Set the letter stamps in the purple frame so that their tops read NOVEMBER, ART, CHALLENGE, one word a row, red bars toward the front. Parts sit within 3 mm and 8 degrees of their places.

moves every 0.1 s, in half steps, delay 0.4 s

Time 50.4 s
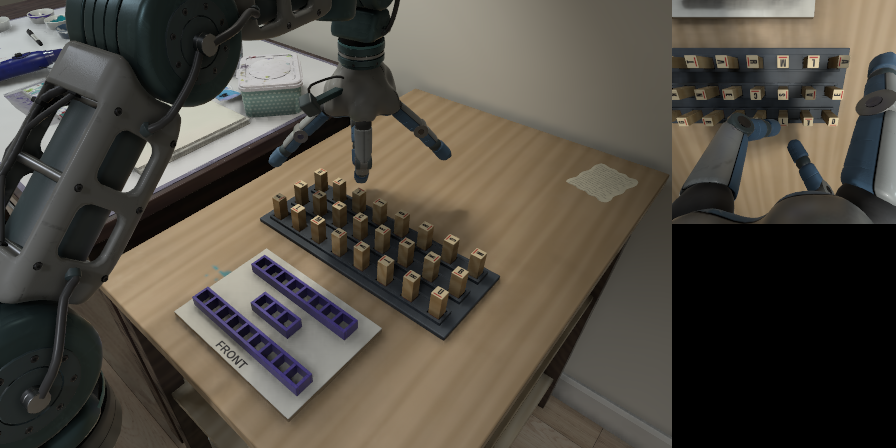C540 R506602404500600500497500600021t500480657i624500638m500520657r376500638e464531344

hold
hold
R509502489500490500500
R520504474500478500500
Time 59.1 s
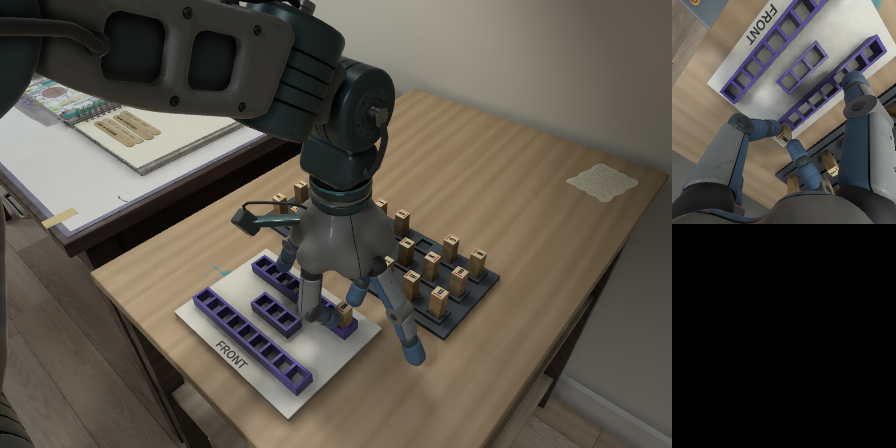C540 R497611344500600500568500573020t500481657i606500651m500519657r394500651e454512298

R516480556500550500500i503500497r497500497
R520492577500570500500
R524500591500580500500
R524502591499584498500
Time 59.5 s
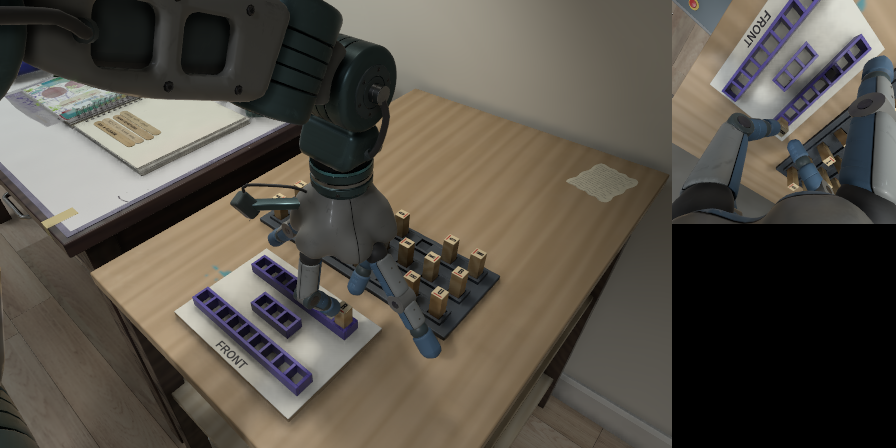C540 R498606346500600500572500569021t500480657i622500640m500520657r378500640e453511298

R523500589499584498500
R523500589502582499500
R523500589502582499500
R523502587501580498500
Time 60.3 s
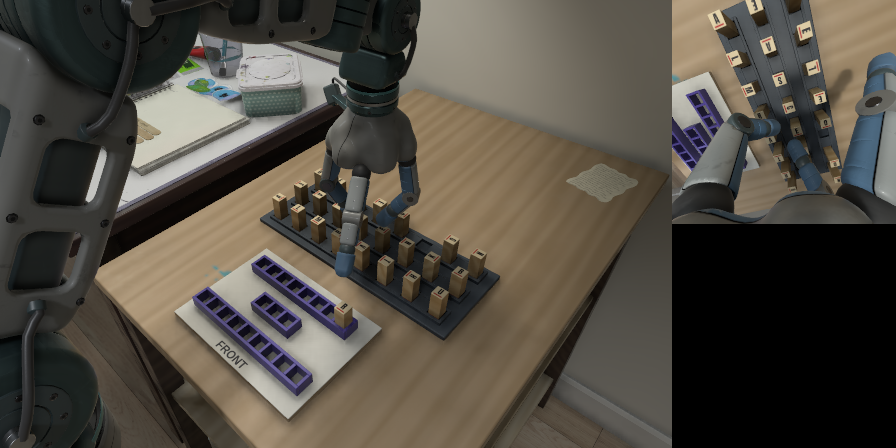C540 R507604381499600500593501464021t500480657i624500638m500520657r376500638e462519326

R503508512502508499500
hold
hold
hold
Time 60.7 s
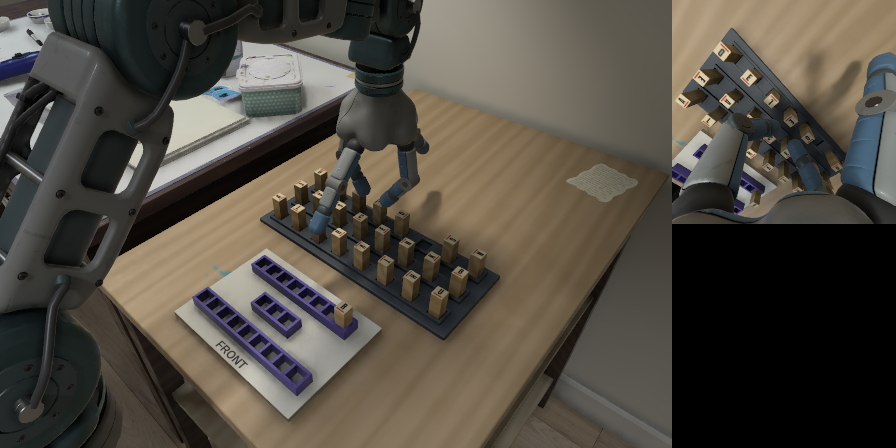C540 R510605392500600499575500434021t500480657i624500638m500520657r376500638e465526338

R500500500500500500500
R503506503
R509518510
R512526511
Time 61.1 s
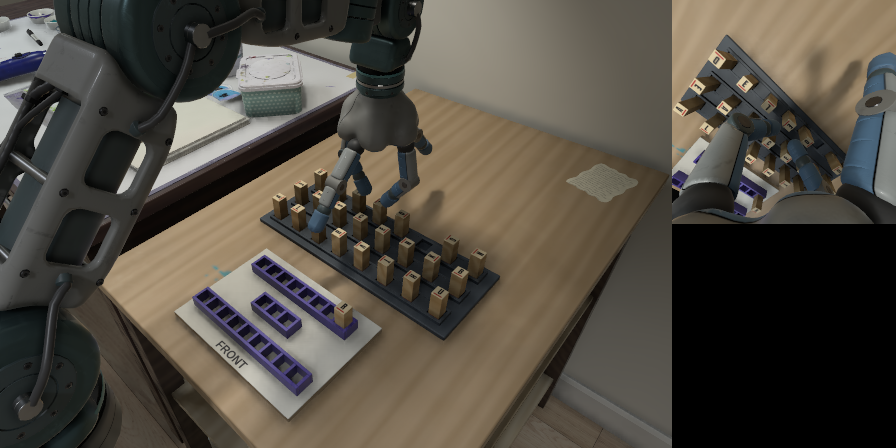C540 R510606393500600500573500432021t500480657i624500638m500520657r376500638e465527339

R508528506
R502520501
hold
hold
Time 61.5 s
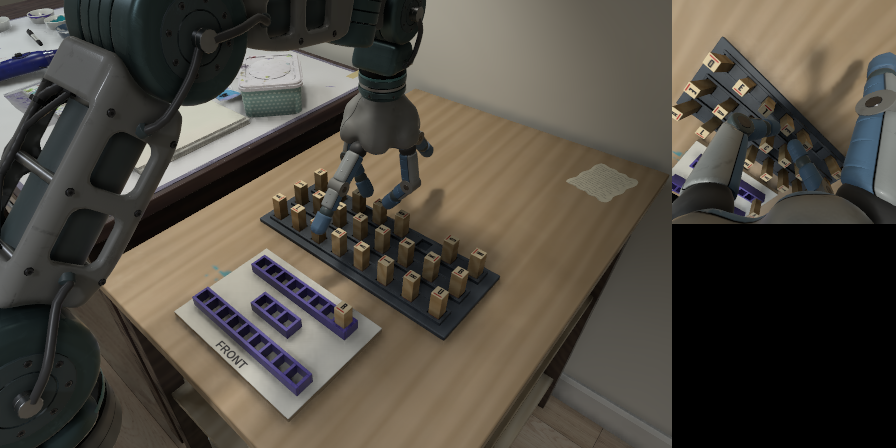C540 R512609395500600500573500432021t500480657i624500638m500520657r376500638e466528340

hold
hold
hold
Rt500505500m500496500
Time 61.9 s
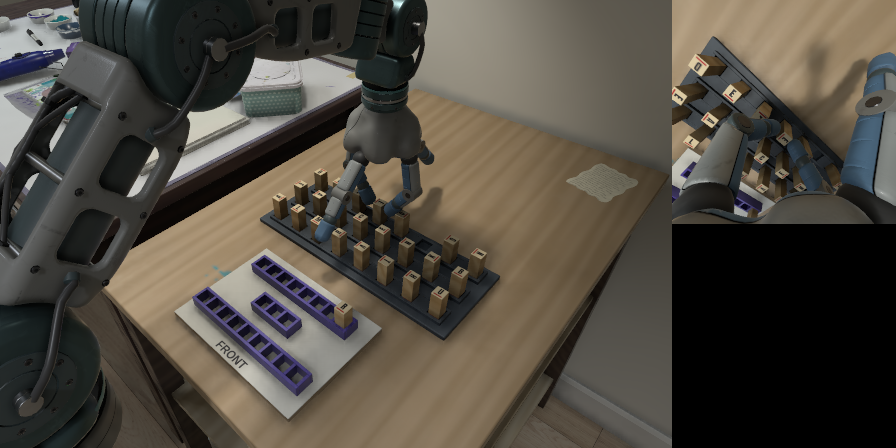C540 R512612395500600500573500432021t500480657i624500638m500520657r376500638e467530341

hold
Rt500505500m500496500
Rt500505500m500496500
Rt500502498m500496498
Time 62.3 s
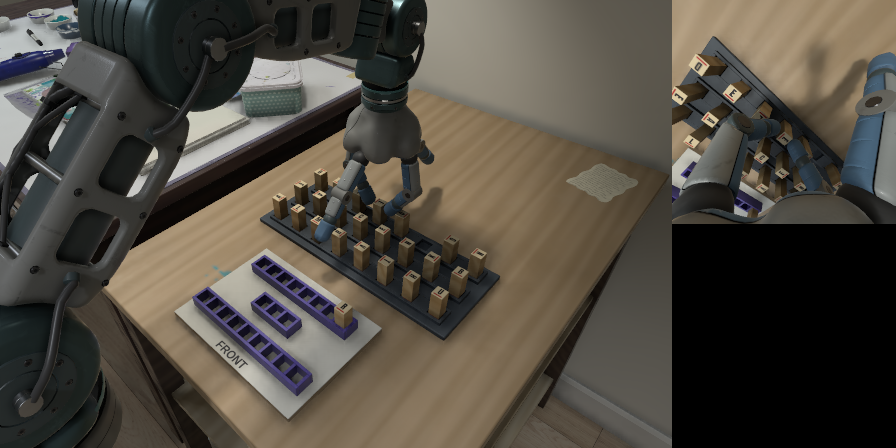C540 R512612395500600500573500432021t500480657i624500638m500520657r376500638e467530341

Rt500505497i496500504m500490495r504500504
Rt500509494i493500506m500485491r507500506
hold
R500496500i493500505m500486493r507500505
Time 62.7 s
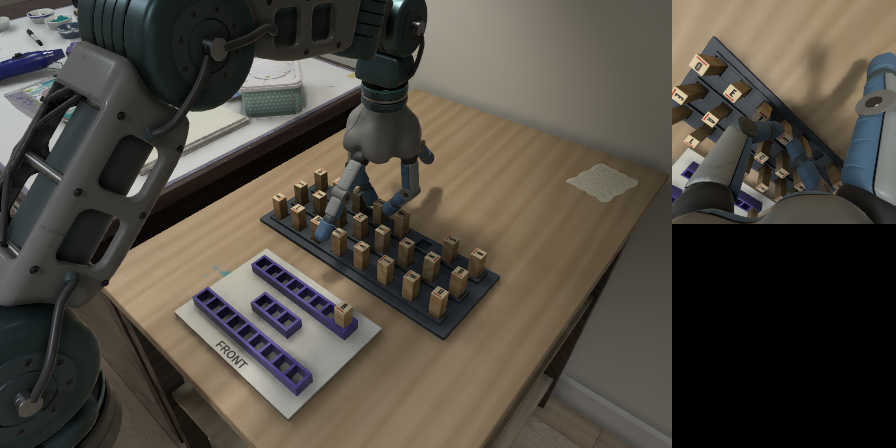C540 R512612395500600500573500432013t500485658i624500638m500517658r376500638e467530341

R500486500i493500505r507500505
R500466500i493500505r507500505
R500440500i493500505r507500505
R498432492500494500500i493500505r507500505
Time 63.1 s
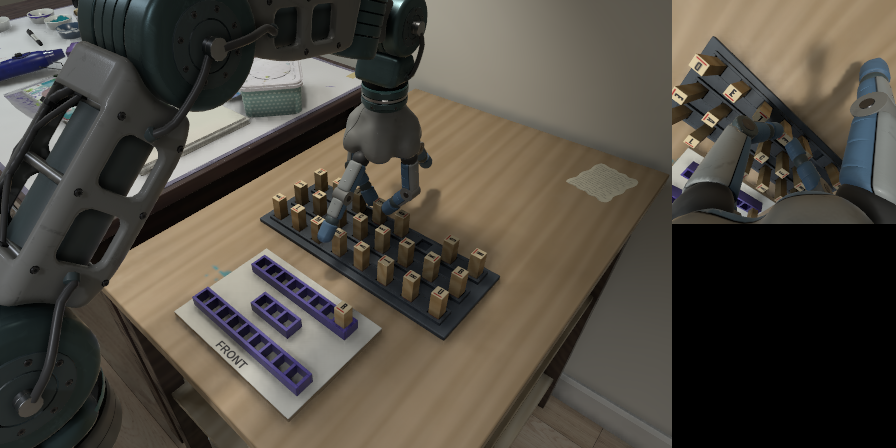C540 R512612395500600500573500432011t500486656i618500644m500516656r382500644e467530341

R493444481500482500500i493500504r507500504
R487468460500462500500i493500504r507500504
R475488434498440501500
R468496418498424501500i494500503r506500503
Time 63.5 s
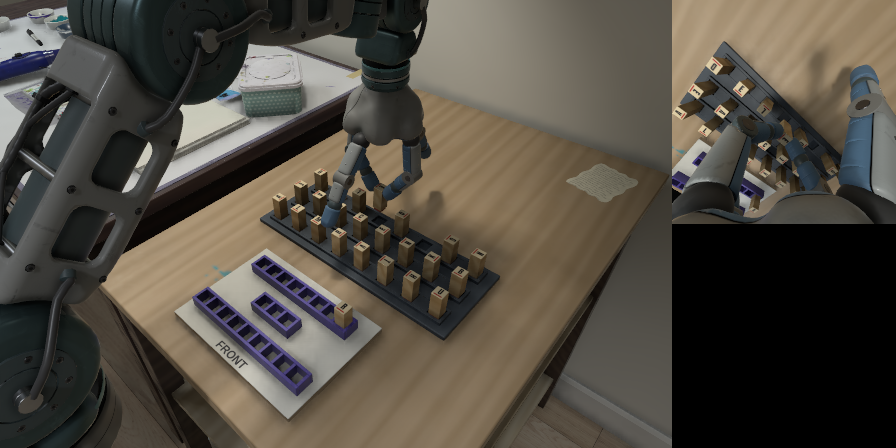C540 R512603395500600500574500432011t500486656i610500649m500516657r391500649e466529341

R465498412501418502500
R465500414501416502500
R465500414498416501500
R465500414498418501500
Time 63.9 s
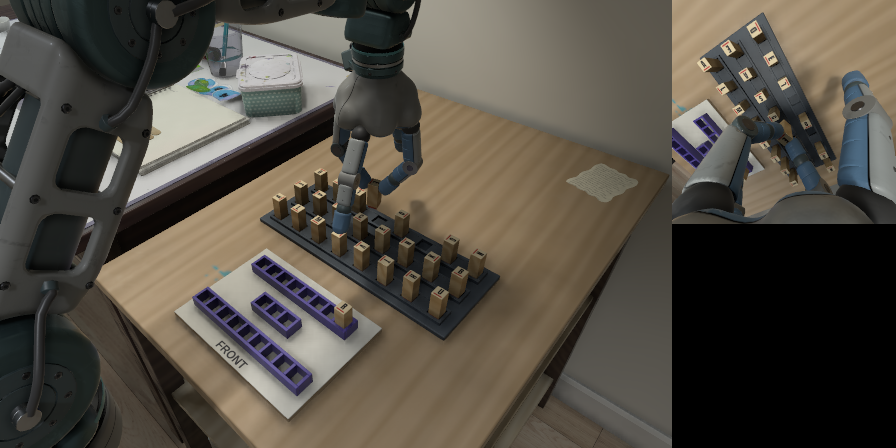C540 R508597385501600500592499460011t500486656i602500654m500516657r398500654e462522333

R465500412499418502500e475480418
R469498419499424502500
R475498432498436501500
R481502454498454501500
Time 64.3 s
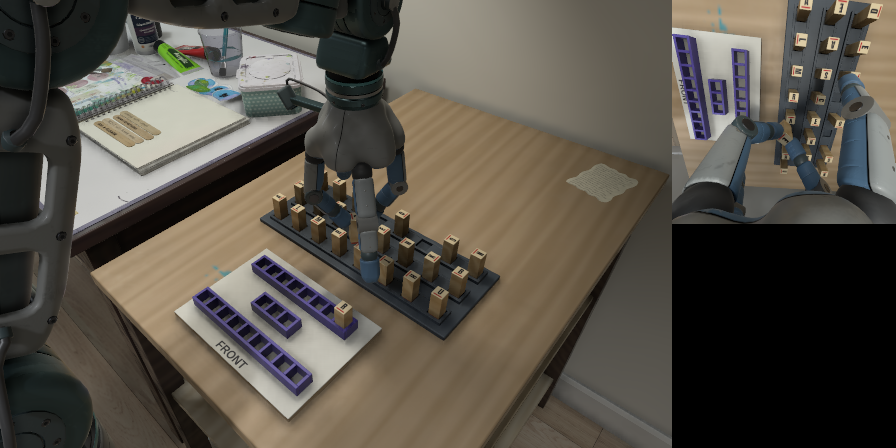C540 R501597366501600500598499521011t500486656i599500655m500516657r401500655e456514315

R487508470499472502500
R496518485499486502500
R499532496
R500534500
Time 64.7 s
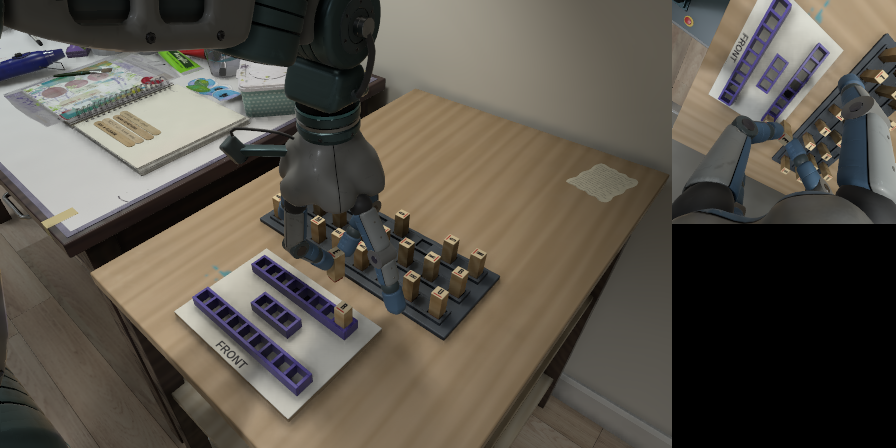C540 R495597351501600500575499566011t500486656i599500655m500516657r401500655e450510299

R500528500
R499518498
R500508500
Rt500508497i498500501m500485492r501500501
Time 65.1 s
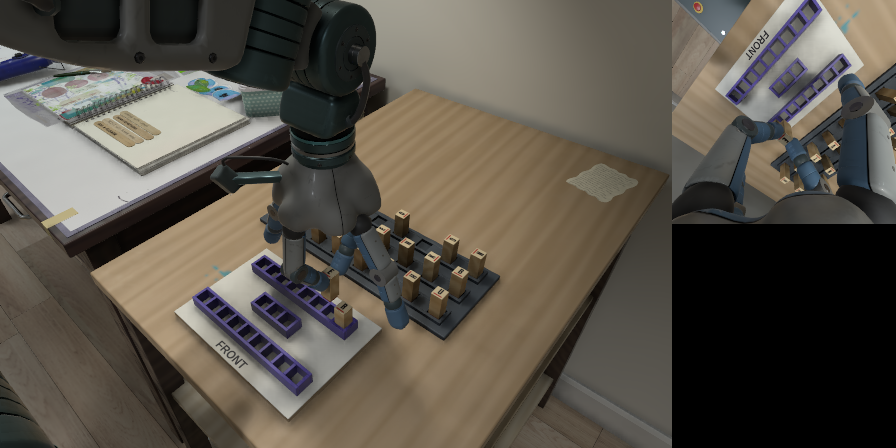C540 R494602348500600500568500573011t500486656i599500655m500516657r401500655e450509297

hold
hold
R500502500
R500506500t500509495r499500499
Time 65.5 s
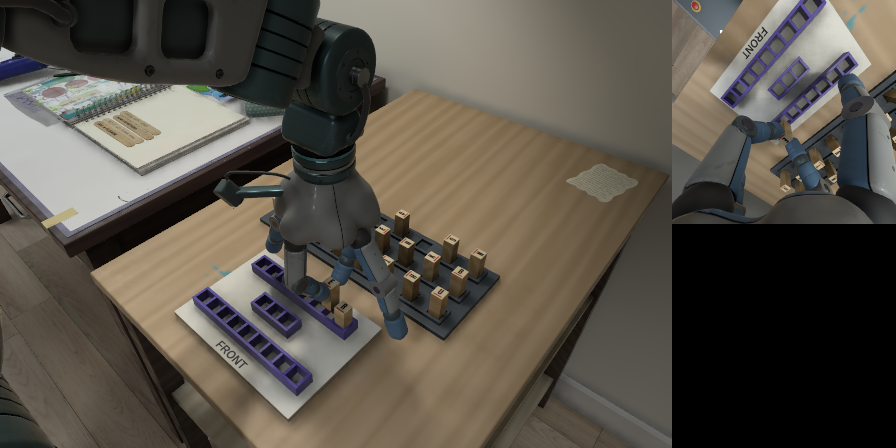C540 R494605348500600500568500573011t500486656i599500655m500516657r401500655e451510298

R501510502
R501512502
R500512500t500508496r501500500
R499512498
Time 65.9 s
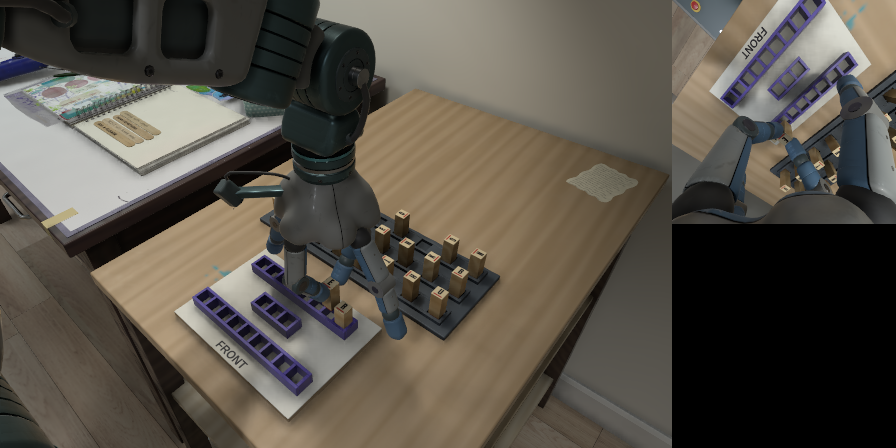C540 R494605348500600500568500573011t500486657i597500656m500516657r402500656e451510298

R500512500
R500512500
R500510500
R500510500
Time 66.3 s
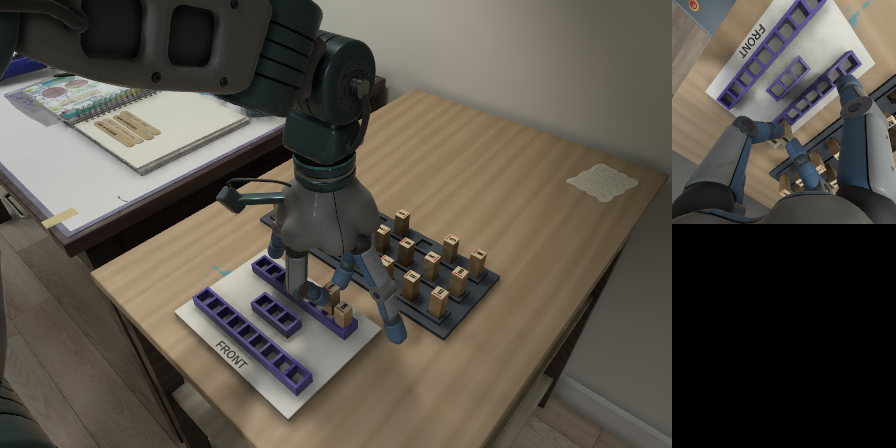C540 R494608348500600500569500573011t500486657i597500656m500516657r402500656e452510299

R500512500
R500510500
hold
R500502500
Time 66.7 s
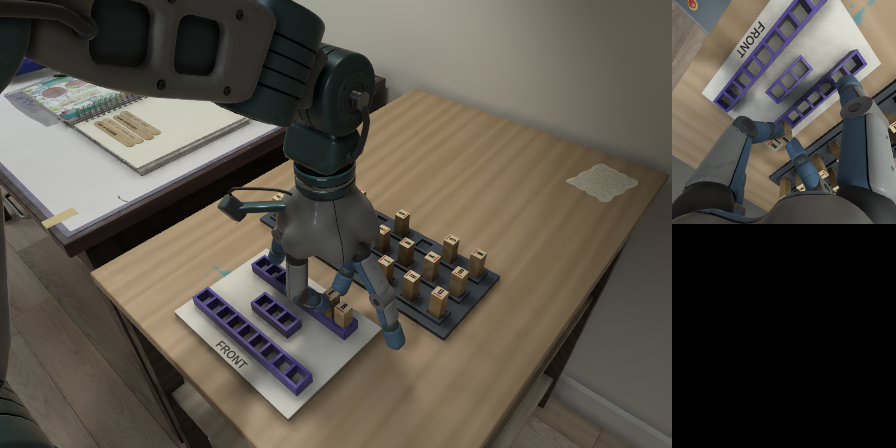C540 R494610348500600500568501573011t500486657i597500656m500516657r403500656e452511300

hold
hold
Rt500505497m500490495
Rt500501499m500498499
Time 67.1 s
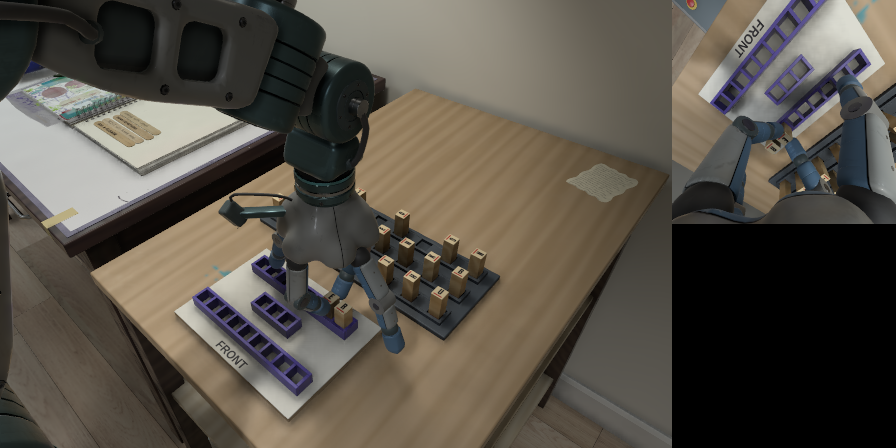C540 R494612348500600500568500573011t500486657i597500656m500515657r403500656e453511300

Rt500499500m500502500
Rt500497500m500504500
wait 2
R500496500t500498500i510500495r490500495
R500486500i517500490r482500490
R504474501t500498501i521500487m500501501r482500489
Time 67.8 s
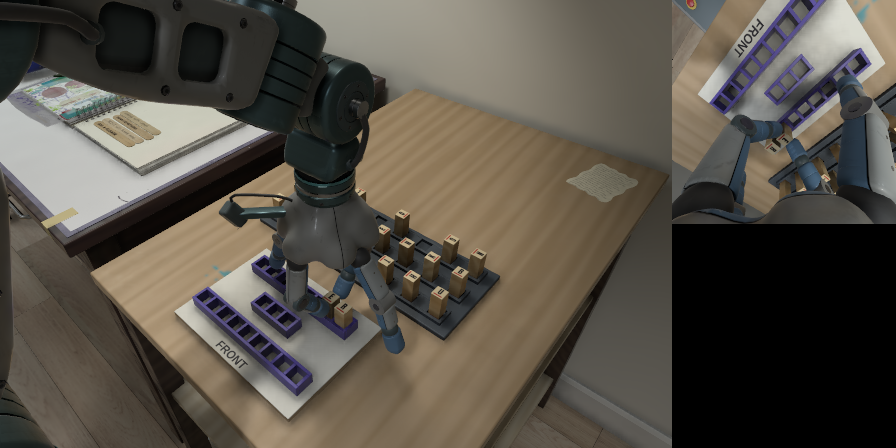C540 R494612348500600500568500573016t500483657i597500656m500518657r403500656e453511301

R518466503i516500488r486500490
R538466508i511500491r489500491
R566480512i507500494r492500493
R588494519
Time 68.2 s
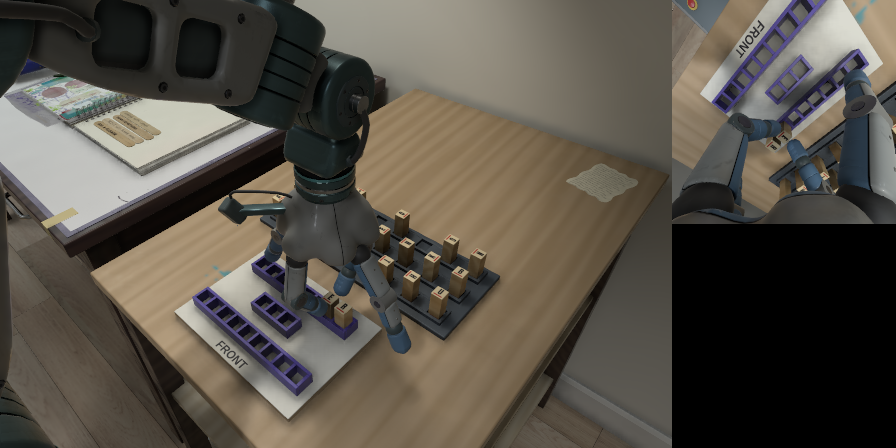C540 R494610348500600500568500573020t500481657i608500650m500519657r391500650e452511300

R599502520r497500497
R599502520
R599500518501500498500
R595500519
